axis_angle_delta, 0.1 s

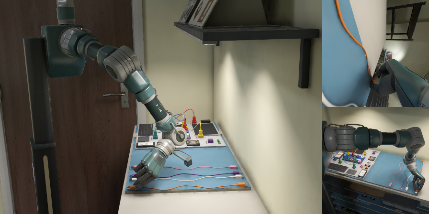R 154 -582 26, -69 29 -67, -39 -92 0, 3, tips 15 34 124, 16 59 126, 7 44 66, -10 40 58, -21 40 53. Camera -222 -1780 593, 36 91 -23, 93 -37 -3

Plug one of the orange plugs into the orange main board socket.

position: 1.6 1.5 2.3; rotation: -0.38 -0.52 0.77 1.6; gripper: 0.0; thumb: 0.2 1.7 -0.6; index: 0.3 -1.6 -0.6; middle: 0.0 0.0 -0.1; ring: 0.0 0.1 -0.1; little: 0.0 0.1 -0.2
